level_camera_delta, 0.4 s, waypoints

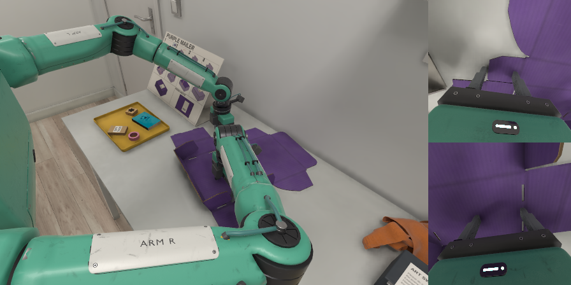R 51 646 525, 0 100 0, 47 0 -88, 92. L 44 646 781, 2 100 -6, 45 -6 -89, 60. Base. Camera 660, 1 65 76, 100 -2 0

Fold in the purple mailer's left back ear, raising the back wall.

R500514497499500500501 L505495491499500499499 B500500500
